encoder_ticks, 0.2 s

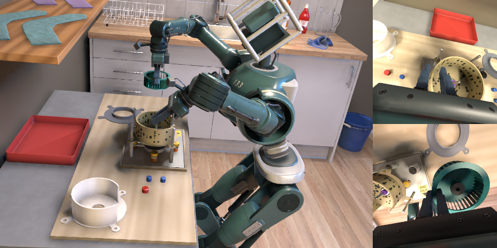R joints 121 46 -100 109 -65 96 -118, 403 -183 224, -1 0 -100, 0 -100 0, 9. L joints 125 37 -109 143 -117 81 -72, 396 107 191, 73 -4 -68, -5 -100 0, 22. Torso joints 304. Base. Camera 389 1326 800, -7 -89 -45, -99 3 9
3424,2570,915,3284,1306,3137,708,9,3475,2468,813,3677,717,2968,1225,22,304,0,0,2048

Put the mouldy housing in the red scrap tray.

3424,2569,915,3283,1306,3138,709,0,3467,2466,806,3679,704,2969,1232,22,304,0,0,2048
